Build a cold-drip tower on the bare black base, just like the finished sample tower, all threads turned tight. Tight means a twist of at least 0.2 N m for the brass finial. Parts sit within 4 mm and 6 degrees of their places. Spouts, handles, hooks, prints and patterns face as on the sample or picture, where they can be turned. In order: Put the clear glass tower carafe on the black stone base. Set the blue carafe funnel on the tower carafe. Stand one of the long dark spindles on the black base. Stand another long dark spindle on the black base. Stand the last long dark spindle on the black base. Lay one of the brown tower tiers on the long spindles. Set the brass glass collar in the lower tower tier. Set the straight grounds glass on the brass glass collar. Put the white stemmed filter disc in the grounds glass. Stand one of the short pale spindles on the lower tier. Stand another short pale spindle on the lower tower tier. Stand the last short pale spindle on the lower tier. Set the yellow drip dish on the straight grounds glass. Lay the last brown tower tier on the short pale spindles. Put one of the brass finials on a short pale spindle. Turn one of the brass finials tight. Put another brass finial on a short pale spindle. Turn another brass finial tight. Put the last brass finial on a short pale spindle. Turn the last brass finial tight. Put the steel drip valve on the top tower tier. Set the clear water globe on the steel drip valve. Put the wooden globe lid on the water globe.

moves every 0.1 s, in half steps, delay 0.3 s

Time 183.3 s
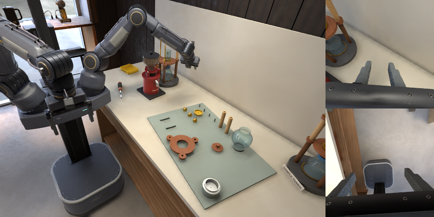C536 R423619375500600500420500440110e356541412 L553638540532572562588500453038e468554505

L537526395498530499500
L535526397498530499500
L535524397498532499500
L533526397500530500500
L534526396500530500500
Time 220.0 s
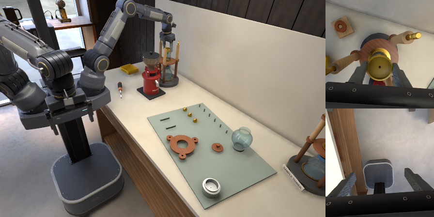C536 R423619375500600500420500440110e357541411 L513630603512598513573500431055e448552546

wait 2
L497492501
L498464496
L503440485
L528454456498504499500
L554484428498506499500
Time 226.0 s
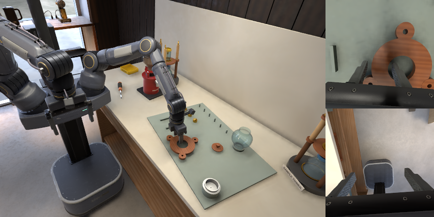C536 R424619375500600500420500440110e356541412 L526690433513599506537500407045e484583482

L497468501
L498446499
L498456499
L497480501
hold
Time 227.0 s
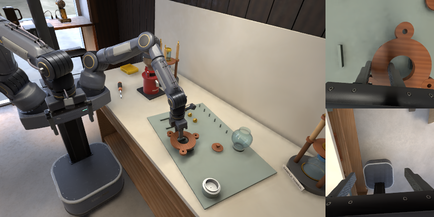C536 R424619375500600500420500440110e356541412 L526681433513599505537500407037e482576485

L507422581500502500500
L510430587502504501500
L512434593
L512440596500502500500
L514444600500502500500
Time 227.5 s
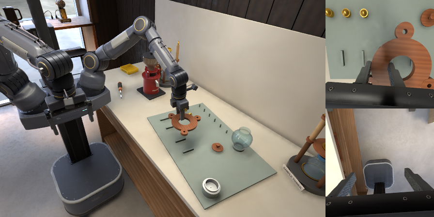C536 R424619376500600500420500440110e356541412 L527658450513599505535500406037e474561502

L515446602500504500500
L513450601
L511452602500502500500
L510454604500502500500
L508454605500504500500
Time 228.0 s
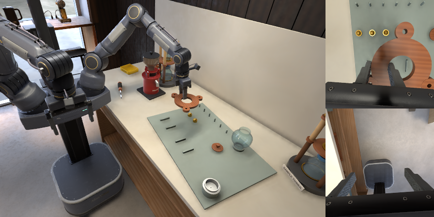C536 R424619376500600500420500440110e356541412 L532643476513599504532500405037e465552516

L506458606
L501458605501502498500e471486531
L496460607501504498500
L492460609
L488460607500502500500
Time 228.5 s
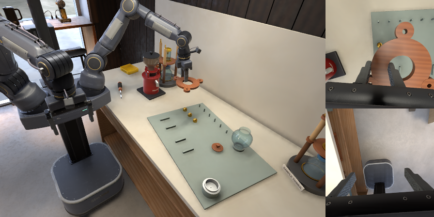C536 R424619376500600500420500440110e356541411 L534632504513599504529500404037e455546525

L484462606500502500500
L480464606500504500500
L476464604
L472464606500502500500
L469464604500504500500
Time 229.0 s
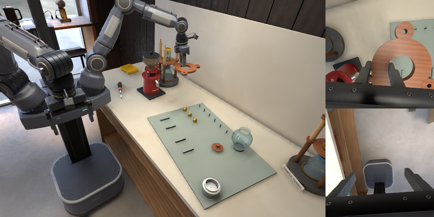C536 R424619376500600500420500440110e356541411 L532622532514599503526500404037e448543529

L467464607
L467466607500504500500
L468470605
L468470605501502498500
L468472605501502498500e505520537
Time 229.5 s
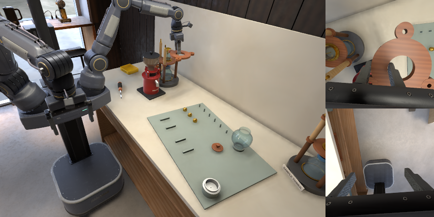C536 R423619376500600500420500440110e356541411 L525613560514599503524500403037e444542532

L469474608500504500500e509528546
L472478610500504500500e516538553
L477484609e520548558
L480502609500502500500
L483520596500504500500
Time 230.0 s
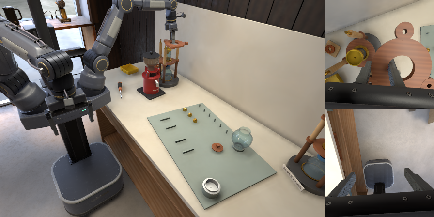C536 R423619376500600500420500440110e356541411 L517607588514599502520499402037e446548542

L490518560
L495506523
hold
hold
hold
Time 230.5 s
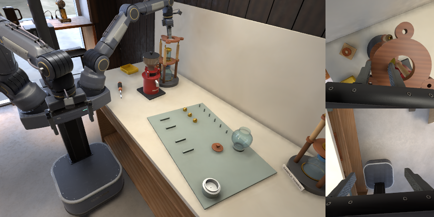C536 R424619376500600500420500440110e356541411 L514609611514599502518499402037e451560555

hold
L488504507
L480510513
L476512518
L479514515
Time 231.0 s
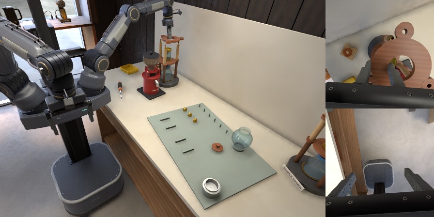C536 R424619376500600500420500440110e356541411 L514609610514599502518500402037e451560554

L485518509
L492520505
L496512500
hold
hold
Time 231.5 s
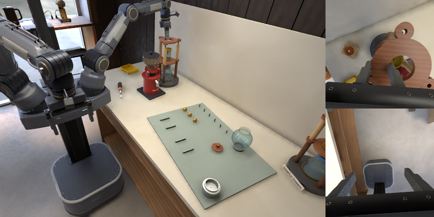C536 R423619376500600500420500440110e356541411 L510613614514599502518500402037e449559555

L497498501
L497500501
L497512501
L497522501
L497520501
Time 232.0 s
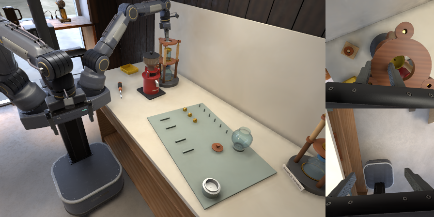C536 R423619376500600500420500440110e356541411 L510615614514599502518500402037e449559555

hold
hold
L497496498
hold
hold
L497504501
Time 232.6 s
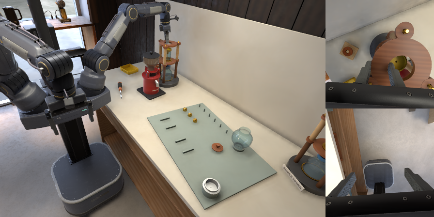C536 R423619376500600500420500440110e356541411 L510618614514599502518500402037e448559555

L497508501501500498511
L497506501
hold
hold
L496494500
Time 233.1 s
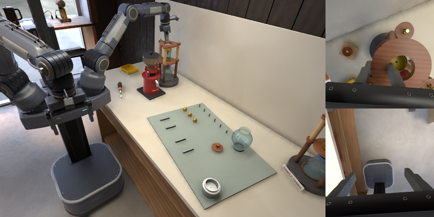C536 R424619376500600500420500440110e356541411 L510620614514599503518500402037e448559555

L498466496
L505442489500498500500
L527452458499496502500
L549482427500494504500
L561502409500494504500
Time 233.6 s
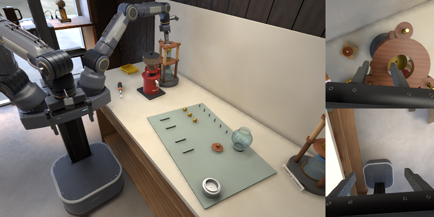C536 R423619376500600500420500440110e356541411 L510615614514599503518500402048e449558554

L559508405501494503500
L554512404499494502500
L549516405499494502500
L548522403498494503500
L544526402498494503494
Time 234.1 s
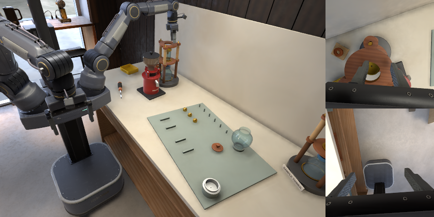C536 R424619375500600500420500440110e356541411 L524613593511599503523501403048e454555545

L538532401499494502500e517500478
L532536402499494502500e514500478
L527540403499494502500e517502478
L522546400498494503500
L515550403498494503500
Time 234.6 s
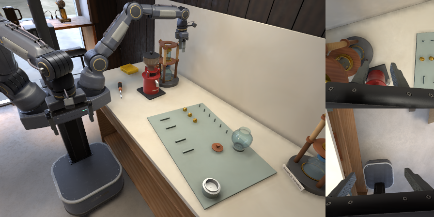C536 R424619375500600500420500440110e356541411 L536620567508600503529500404042e459554537

L510554407499494502500
L505560408499494502500
L500562407499494502500
L496564410498494503500
L495568411498494503500
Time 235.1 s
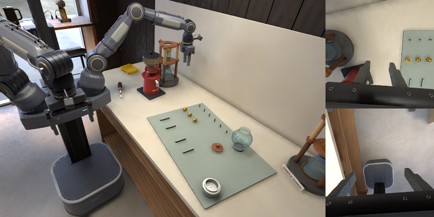C536 R424619375500600500420500440110e356541411 L542634541505600502534500406042e463555531

L496570414499494502500
L496572417499494502500
L497578420498494503500
L497582424498494503500
L498586437497494501500e539548480
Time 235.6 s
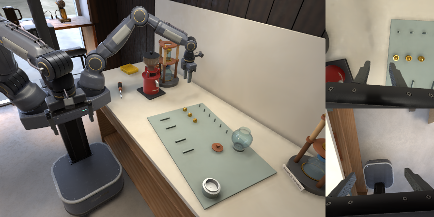C536 R424619375500600500420500440110e356541412 L542652518503600502540500408042e471560524

L497586453497496501500e537550483
L495558475499496502500e525536490
L497518491500498500500
hold
hold
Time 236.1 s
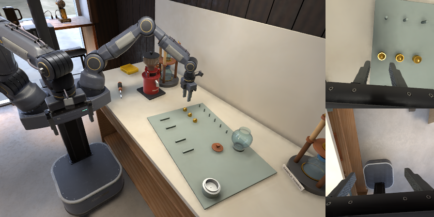C536 R424619376500600500420500440110e356541412 L541675501500600500544500410042e480571518

hold
hold
L497540501
L497580501
L497586501
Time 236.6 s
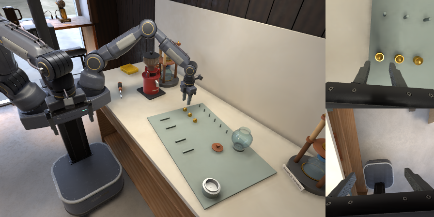C536 R424619375500600500420500440110e356541412 L541676501500600500545500411042e480571518

L499556502
L496526502
L497506501
hold
L498496499500500500460
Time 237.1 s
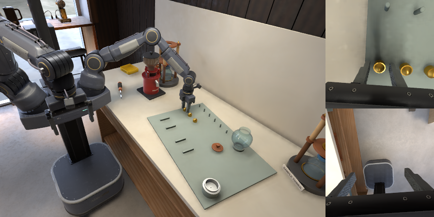C536 R424619376500600500420500440110e356541412 L541692501500600500545500411042e485581517

L497498501500500500460
L497498501500500500460
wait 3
L498496499500500500464
hold
L497492501
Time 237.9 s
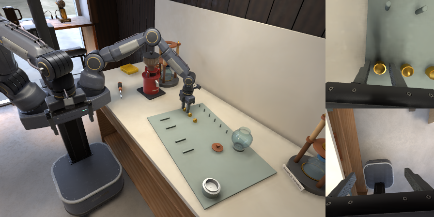C536 R424619375500600500420500440110e356541412 L541692501500600500545500411029e485581517

L497468501
L497446501
L498456499
L496482500
L497496501
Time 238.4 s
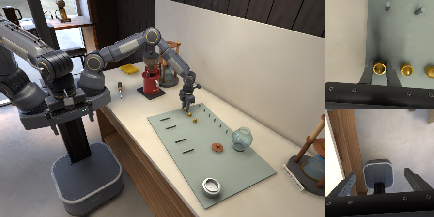C536 R424619376500600500420500440110e356541412 L542688501500600500545500411026e483578517

hold
L499490502499498497500
L498454503499484497500
L497416505500470500500
L496394507500462500500
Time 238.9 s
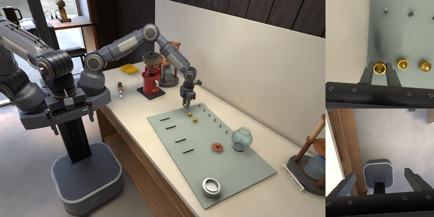C536 R424619375500600500420500440110e356541411 L541685501500600500545500411026e483576517

L494392510500460500500e465448503
L492394516500460500500e464452508
L493394522500460500500
L492400528499462502500
L490400534499460502500
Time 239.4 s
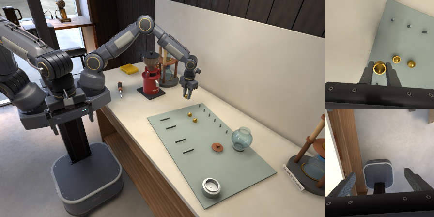C536 R423619375500600500420500440110e356541412 L541662502501600500569499427026e473562518

L489400543500460500500
L486406551502460501500
L484414559500462500500
L483420567500460500500
L479428577500460500500
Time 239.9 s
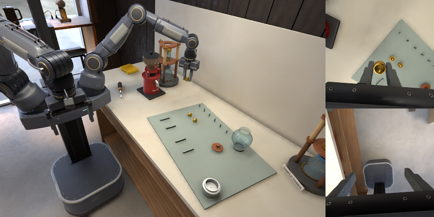C536 R424619376500600500420500440110e356541412 L539636511500600500590500456026e464552519

L479438581500462500500
L478446590500462500500
L477456595500460500500
L475466598500460500500
L474474600502460501500
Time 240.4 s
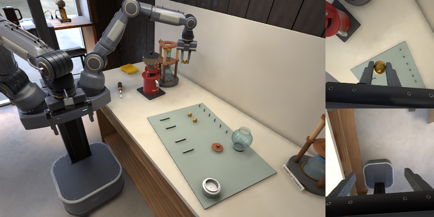C536 R424619376500600500420500440110e356541411 L535617530500600500600500491026e457547523

L474482600502460501500
L473486601500460500500
L472490603501462498500e504516534
L470490602501460498500e506518535
L467492603500460500500e511522535
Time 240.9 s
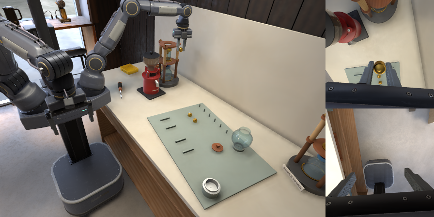C536 R424619375500600500420500440110e356541411 L529610556500600500596500528026e456548528

L465492599500462500500e512526536
L462494597500462500500e509530541
L456494598502460501500
L454496594502460501500
L448498592501460498500
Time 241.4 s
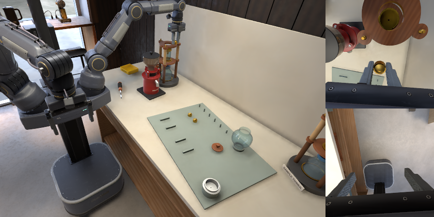C536 R424619376500600500420500440110e356541411 L521609583500600500580500560026e458554538

L441500588501462498500
L434502581500462500500
L423506572500460500500
L421508556500464500500
L445502534500476500500
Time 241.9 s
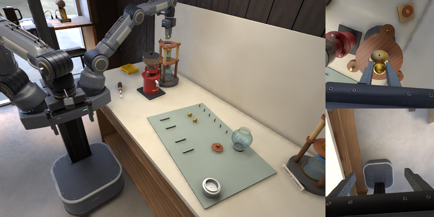C536 R423619376500600500420500440110e356541411 L508609608500600500554500584026e457562550

L479500510
hold
hold
hold
hold
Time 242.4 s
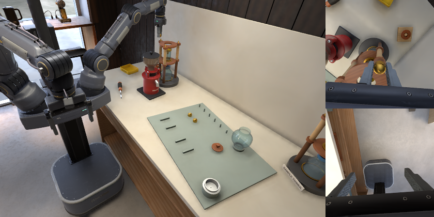C536 R423619376500600500420500440110e356541411 L496610618500600500534500594026e453561552

hold
L496498500
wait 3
L508502495497500498500
L517508492493500496500
L513518494
L504520498
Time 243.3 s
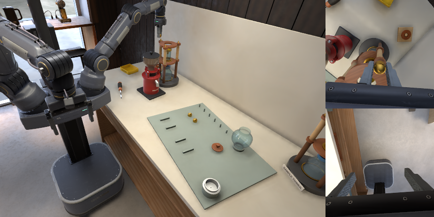C536 R423619376500600500420500440110e356541411 L496610617500600499535501594026e453561553

L498514499
hold
L498500499
hold
L498502499
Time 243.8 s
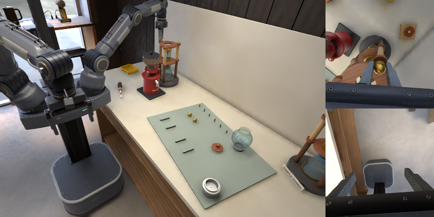C536 R423619376500600500420500440110e356541411 L498614616502600497535503594026e454562553

L498504499
L498504499
hold
hold
L498498499499546497500
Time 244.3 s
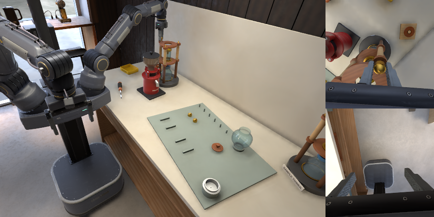C536 R423619376500600500420500440110e356541411 L498615616502600497535502594027e454562553

L498498499500592496500
L498498499502616494500
L498498499502618494500
L498498499503616495500
L497498498503616495500
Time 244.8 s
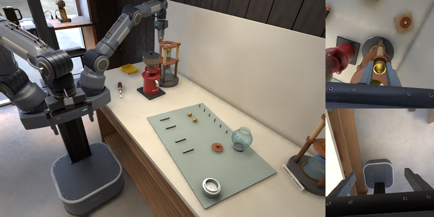C536 R423619376500600500420500440110e356541411 L498615617502600497577501564027e454562554

L497498498502616494500
L497498498500616496500
L497498498500614496500
L497498498502616494500
L497498498502616494500
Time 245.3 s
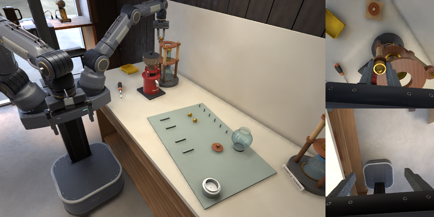C536 R424619376500600500420500440110e356541411 L498615617501600497594498466026e452562555

L497498498500616496500e486500510
L497498498500614496500
L497498498500612496500
L497498498500614496500
L497498498500614496500
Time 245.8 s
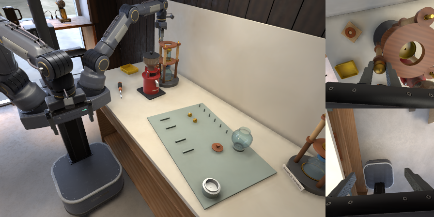C536 R423619376500600500420500440110e356541411 L499616616502600497517497401027e449561556

L497498498500614496500
L497498498502614497500
L498498499503616495500
L498498499502616494500
L498498499502616494500
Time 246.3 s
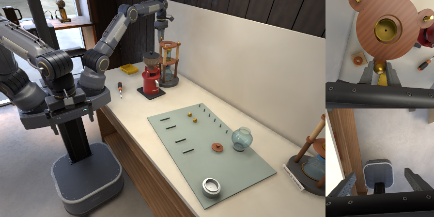C536 R423619376500600500420500440110e356541411 L499616616501600497423499436026e448561558

L498500499502606494510
L498500499500566496507
L498500499499528497500
hold
hold
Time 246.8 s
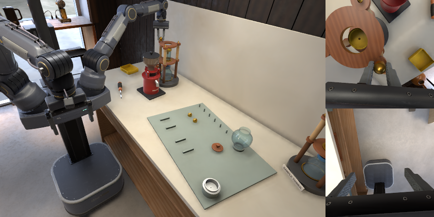C536 R423619376500600500420500440110e356541411 L498616616501600497402502521026e446561559

hold
hold
hold
L497498501500456500500
L497496501499412502500
L498496499498394503500
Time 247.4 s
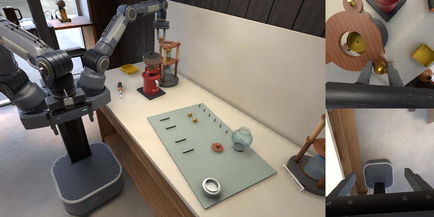C536 R423619376500600500420500440110e357541411 L499616616502600496403503524033e446561559

L498498499498394503500
L496498500498394503500
L496498500498392503500
L497496501497392505500
L497498501497392505500e503506502
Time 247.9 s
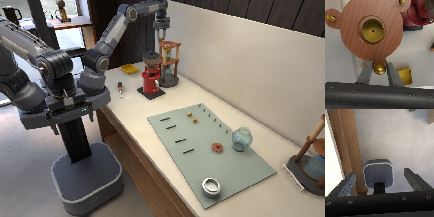C536 R424619376500600500420500440110e357541411 L499616616502600497420500440033e448561557

L497498501498390503500
L496498500498390503500
L497498498498394503500
L498498499498394503500
L497498501498392503500
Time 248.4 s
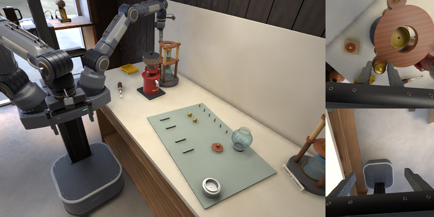C536 R423619376500600500420500440110e357541411 L498615616502600497507496400033e449561557

L497498501498392503500
L497498501498394503500
L497498501498394503500
L496498500498392503500
L497498498498394503500
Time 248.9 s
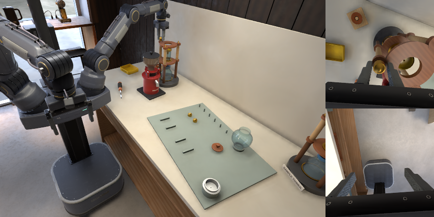C536 R423619376500600500420500440110e357541411 L499615616502600497586497450033e451561555

L497496501498392503500
L497498501498392503500
L497498501498392503500
L496498500498392503500
L498498499498394503500
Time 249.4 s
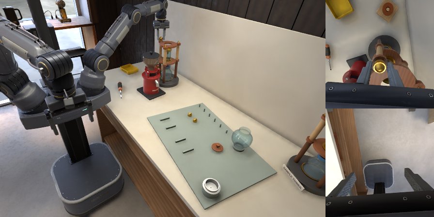C536 R423619376500600500420500440110e357541411 L499615616502600497590500544033e453561554

L498498499498394503500
L497498501498392503500
L496498500498392503500
L496498500498394503500
L497498501498400503500
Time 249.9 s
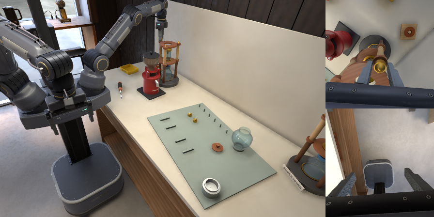C536 R423619376500600500420500440110e357541411 L499615616502600497513503599033e455562552

L497498501499436502500
L497500501500476500500
hold
L497498501500500500467
hold
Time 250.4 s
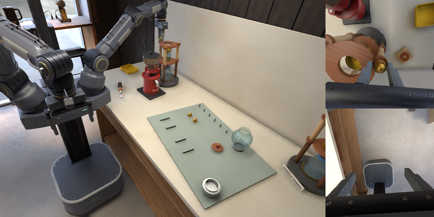C536 R424619376500600500420500440110e357541411 L499615616502600497448504585033e457563552

hold
hold
L497498498
hold
hold
